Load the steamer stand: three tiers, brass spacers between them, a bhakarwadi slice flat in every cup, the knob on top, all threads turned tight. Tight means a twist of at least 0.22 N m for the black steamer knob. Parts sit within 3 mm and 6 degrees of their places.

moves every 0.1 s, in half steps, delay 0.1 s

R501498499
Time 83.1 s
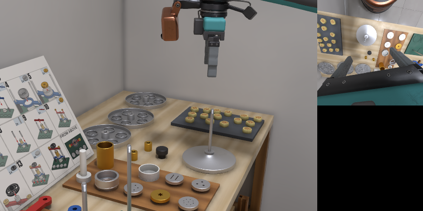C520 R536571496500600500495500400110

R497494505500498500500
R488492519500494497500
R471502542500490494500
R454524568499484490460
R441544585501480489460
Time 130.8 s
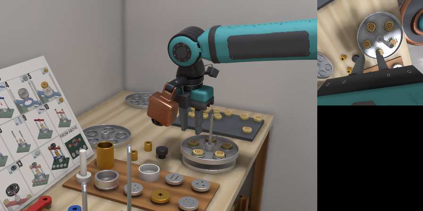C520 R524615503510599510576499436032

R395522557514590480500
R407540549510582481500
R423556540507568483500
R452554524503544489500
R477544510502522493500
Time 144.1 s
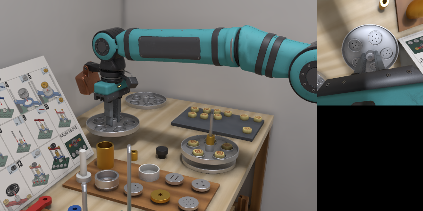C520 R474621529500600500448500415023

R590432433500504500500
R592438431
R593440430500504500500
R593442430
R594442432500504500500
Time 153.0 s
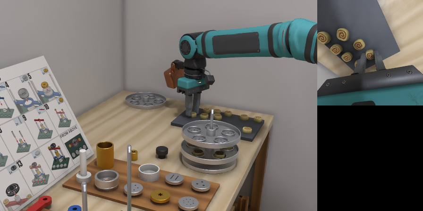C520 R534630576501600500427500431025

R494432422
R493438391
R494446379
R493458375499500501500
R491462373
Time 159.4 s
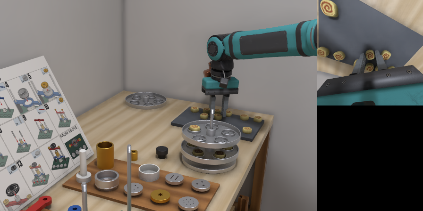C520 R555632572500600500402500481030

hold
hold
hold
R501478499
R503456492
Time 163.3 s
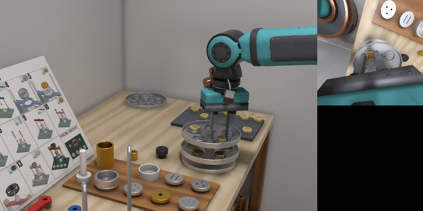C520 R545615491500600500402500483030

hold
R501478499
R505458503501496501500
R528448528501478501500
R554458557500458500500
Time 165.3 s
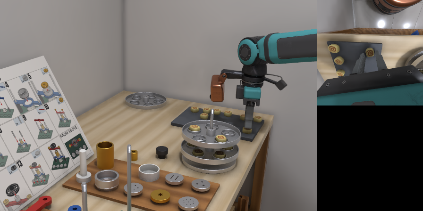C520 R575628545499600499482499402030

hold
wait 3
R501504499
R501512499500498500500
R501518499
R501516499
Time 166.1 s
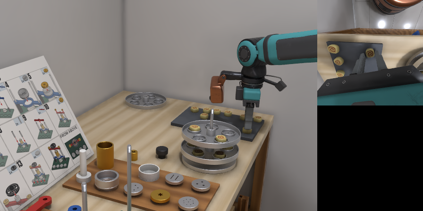C520 R575630545500600500483500402030

hold
hold
hold
R501496499501500501495
hold
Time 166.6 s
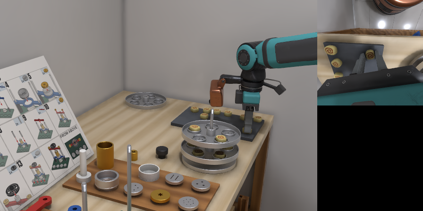C520 R575632545500600500483500401030

hold
hold
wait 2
R498482491
R494462484
R481440461
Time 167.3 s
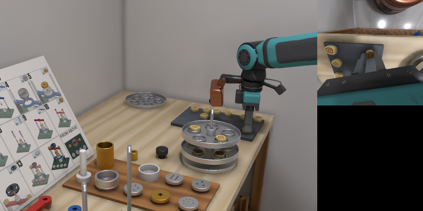C520 R574631545500600500483500401025

R469428439
R459426421
R454428412
R451436407
R450440405499502501500
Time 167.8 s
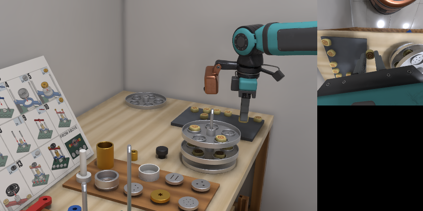C520 R567617531500600501483501401025

R449446401
R449458401
R453484408
R460512423
R474528450499502499500
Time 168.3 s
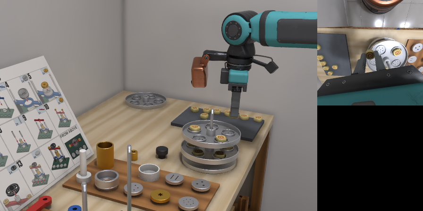C520 R554607508500600501482500402025

R487528474
R498518491
hold
hold
R501498499
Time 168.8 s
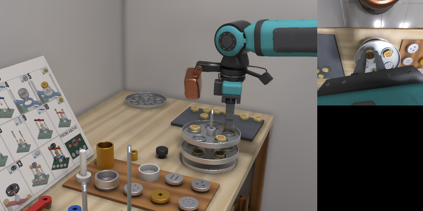C520 R552612503501600500482500402025

hold
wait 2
R501506499
R501514499
R501518499
R503514497
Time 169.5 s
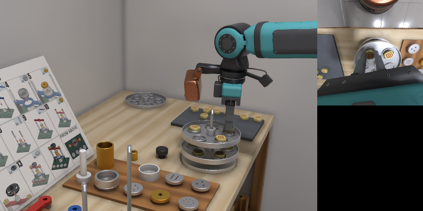C520 R552613503500600500482500402025

R503508497
R503502497500500503505
hold
hold
hold
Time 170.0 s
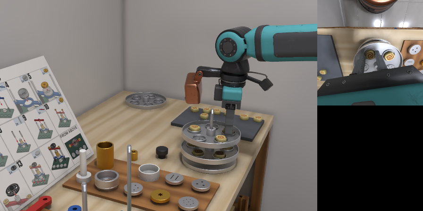C520 R552615503499600500482500402030

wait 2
R503476500
R505458509500498500500
R519458545500492500500
R535480584500486500500
R546504614501482499500
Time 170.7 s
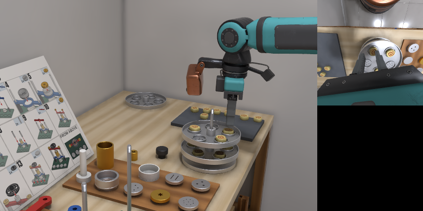C520 R554609508499600500485500401030

R548518623501480499500
R550526625501480499500
R550530625500480500500
R550534622501482499500
R550534622501482499500
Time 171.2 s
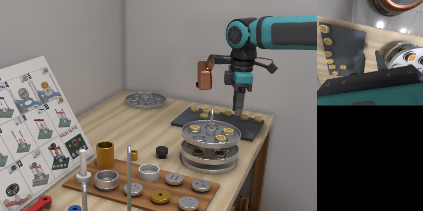C520 R564614536499600499500499400030

R549536620501480499500
R549538620501480499500
R546540614501482499500
R541540603501484499500
R531536574503488500500
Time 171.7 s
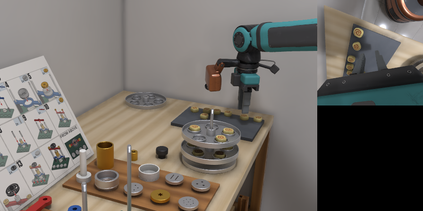C520 R575623564500600499514499401030

R519528545
R509514519
R504504504500498500500
hold
R501498499
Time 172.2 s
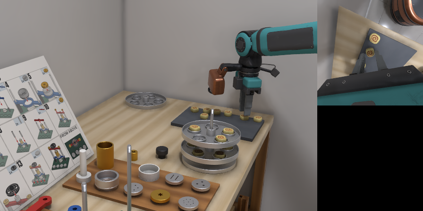C520 R578629572500600500519500402030

hold
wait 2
R503504497
R501512499
R501516499
R501516499
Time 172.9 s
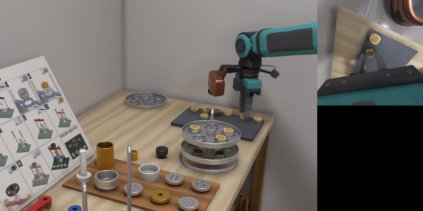C520 R578630572500600500519500402030

hold
hold
hold
R500498497501502499495
hold
hold
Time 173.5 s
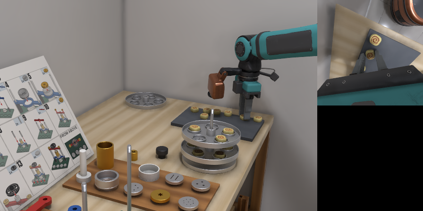C520 R578632572500600500519500402030

hold
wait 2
R501474499
R498452491500498500500
R481432464500490500500
R461428430500480500500
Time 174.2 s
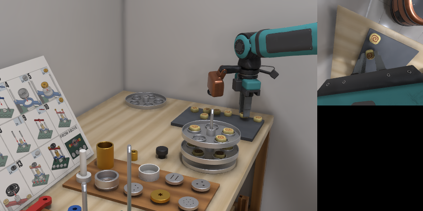C520 R577629572501600500519500402025

R444432405501472501500
R439440393500470500500
R437448390499468501500
R434452390499468501500
R434454390499468501500
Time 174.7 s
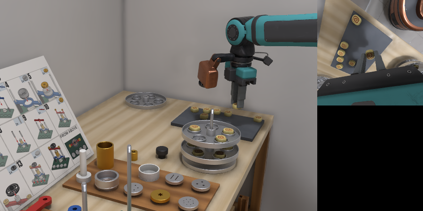C520 R564614549501600501540500409025

R434458387499468501500
R433464386499468501500
R433474386499468501500
R437494393499470501500
R446516406499472501500
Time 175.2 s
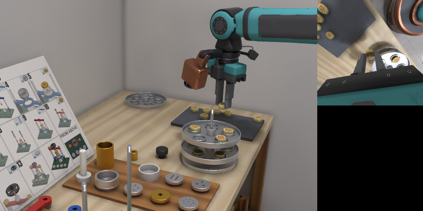C520 R549606524500600501562500422025

R464530436499482501500
R481532464499490501500
R495522486
R499510496
hold
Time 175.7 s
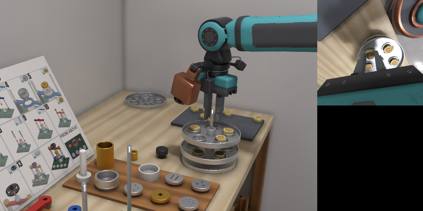C520 R542612513500600500570500429025

hold
hold
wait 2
R503504497
R503512497
R503516497
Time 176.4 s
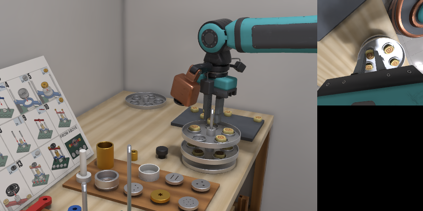C520 R542613513500600500570500429025

R501516499
hold
R501502499500500500504
hold
hold
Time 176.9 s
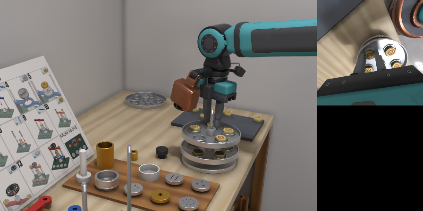C520 R542615513500600500570500429029

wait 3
R501476499
R503458506501498501500
R505460544501494501500
R506482588500486500500
R505510622500482500500
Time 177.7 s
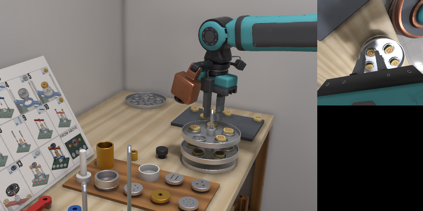C520 R542610516499600500572501430029

R507526631501482499500
R508534629501482499500
R509538627501482499500
R506540626500482500500
R507544622503482500500
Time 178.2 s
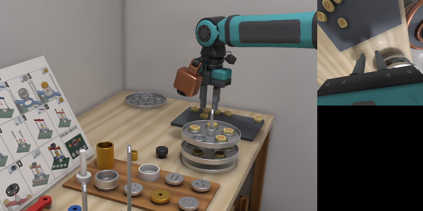C520 R543617548500600499582500442029

R508544617503482500500
R507544604503484500500
R506538575500488500500
R503530545
R502516517
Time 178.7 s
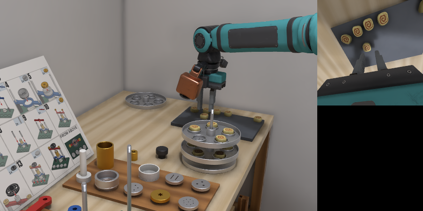C520 R544626570500600499588500452029

hold
hold
hold
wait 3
R501504499
R501512499
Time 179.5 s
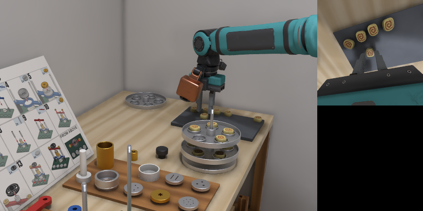C520 R544629573500600500588500453029

R501518499501498499500
R501514499
R501508499
hold
hold
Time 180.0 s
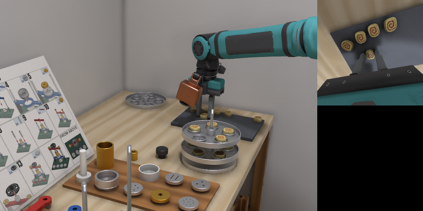C520 R544632573500600500589500454029

R503496497501500501496
hold
hold
hold
R499478493
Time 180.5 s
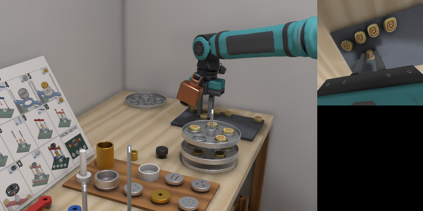C520 R545632573500600501589500454025

R494458484
R482436459500500500500
R468428435
R455434411
R449446401
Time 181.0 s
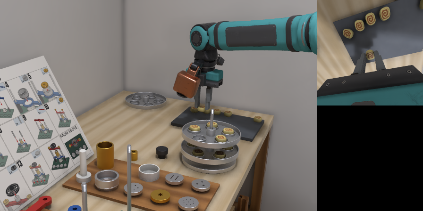C520 R540621565500600501589500454025

R446458392
R444466389
R447470387
R448474385
R454474383
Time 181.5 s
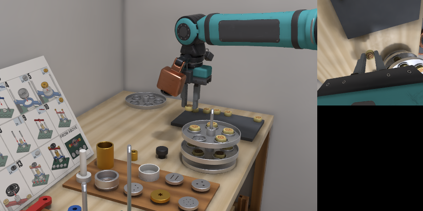C520 R528613540500600501589500454025

R461474382
R474474378
R490474378
R518476379
R540480386
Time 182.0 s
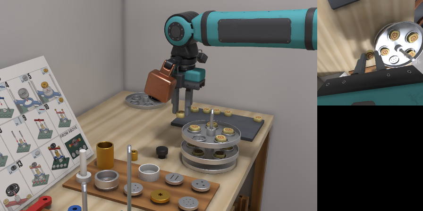C520 R521608513500600501589500454025

R555498400
R554514417497500500500
R537528445
R521528470
R509520489
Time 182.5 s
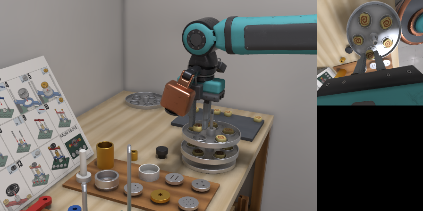C520 R531610494500600500589500454025

hold
hold
hold
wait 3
R501506499
R501514499
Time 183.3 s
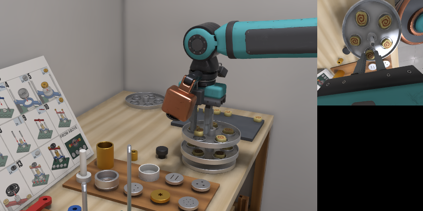C520 R531612493500600500589500454025

R501518499
R501514499
R501508499
R501502499501502501504
hold
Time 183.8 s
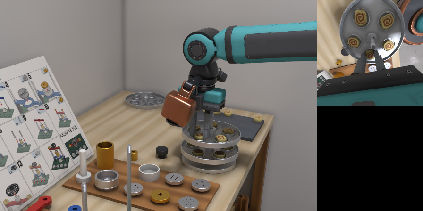C520 R531615493500600500589500454025

hold
R501498499
hold
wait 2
R501480499
R497464500500504500500
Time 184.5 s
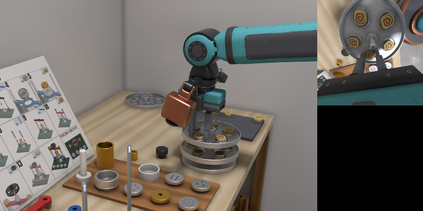C520 R531615493500600500588500453029

R474456504500524500500
R447464510500548500503
R420490515500568500500
R408514518500578500500
R404534519500582500500
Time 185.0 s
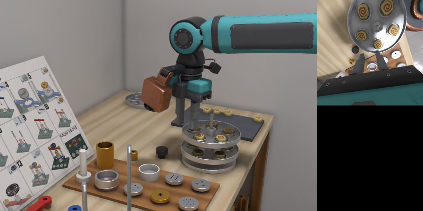C520 R521609496500600500569500428032

R404544519500584500500
R404548519500584503500
R406552517500584503500
R413552514501576501500
R423550513501566501500
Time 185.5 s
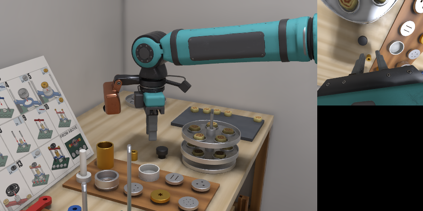C520 R498620500500600499510499400032

R449540508501546501500
R470528505501528501500
R490514501501512501500
hold
hold
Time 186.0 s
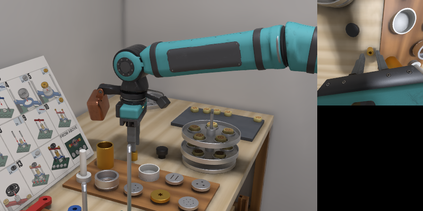C520 R489628502500600500481500402032

hold
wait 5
R500510497
R500524497
R500530497
R501526499
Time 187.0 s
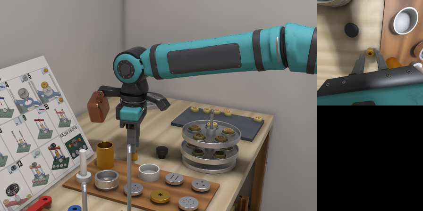C520 R488630502500600500481500402032

R503514497
hold
R501498499
R501496499500500500496
hold
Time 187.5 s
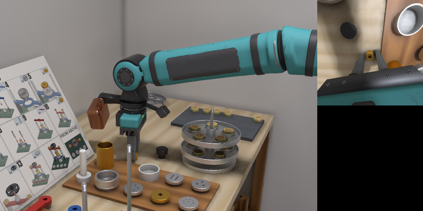C520 R489634502500600500481500402032

R501498499500500500496
hold
R501498499500500500496
hold
R501496499500500500496
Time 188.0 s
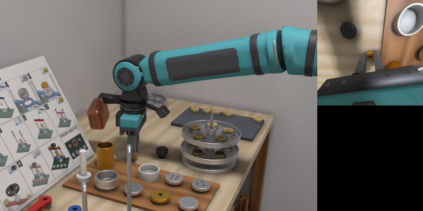C520 R488634502500600500481500402021

hold
R503496497500500500496
hold
R501496499500500500505
hold
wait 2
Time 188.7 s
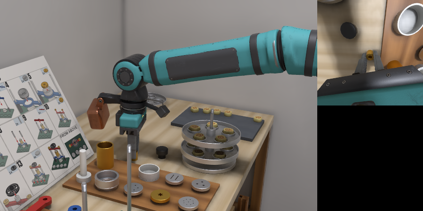C520 R488634502500600500481500402020

R506476497
R513454496
R533422498
R555404499
R578396500
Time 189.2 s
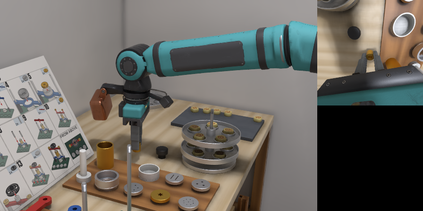C520 R492625502500600500481500402020

R591400499
R599410500
R603418499
R609422499
R609426496
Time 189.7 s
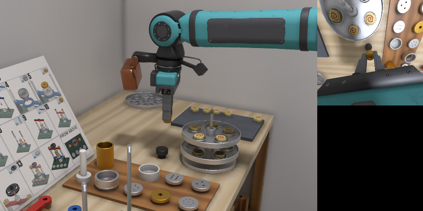C520 R513605502500600500481500402020

R606432499
R598444498
R575468500
R548490497
R523502498
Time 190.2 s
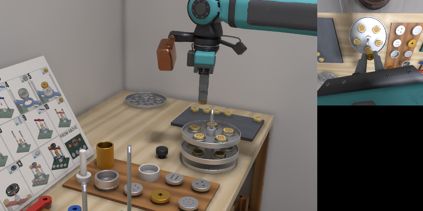C520 R534593502500600500481500402020

hold
R504498499501500501500
hold
R503496497
hold
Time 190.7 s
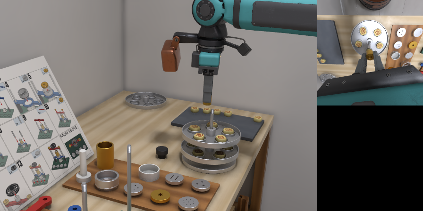C520 R536593503500600500481500402020

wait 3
R513500496
R523502493
R525508491
R517512492
R509520498
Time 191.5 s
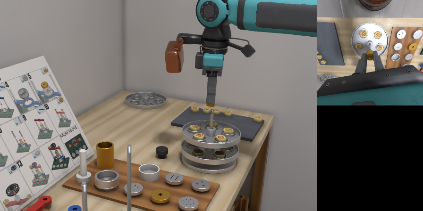C520 R539594502500600500481500402020

R504524499
R501524499
R501520499500500500500
R503512497
hold
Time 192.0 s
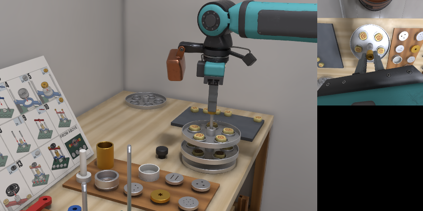C520 R540599502500600500481500402020

hold
R504502499
R504498499
R504502499
R504506499
hold
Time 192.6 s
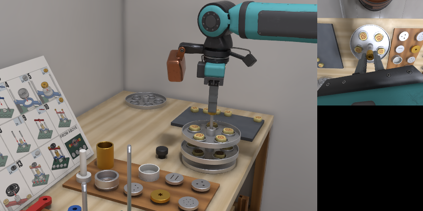C520 R540600502500600500481500402020

hold
hold
R501508499
R501522499
R500536497
R500540497
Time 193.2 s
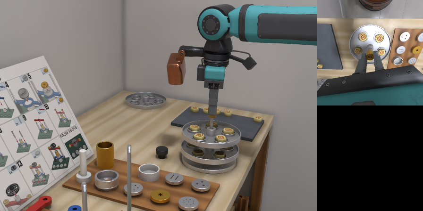C520 R540602502500600500481500402020

R502534496
R501522499
R503510497
R501504499500500500512
hold
